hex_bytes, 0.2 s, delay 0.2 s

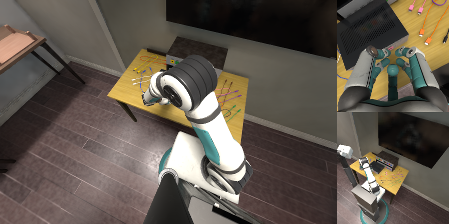R 4 727 464, 45 73 51, -14 63 -77, 24, tips 0 -22 147, 21 -7 147, 10 13 147, 12 -17 93, -15 -5 147. Base. Camera 1637, 0 91 42, 100 0 0

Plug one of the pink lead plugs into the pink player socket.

8CD7928C3721971A90D9F800800800800800800800800800800800800800800800800800800
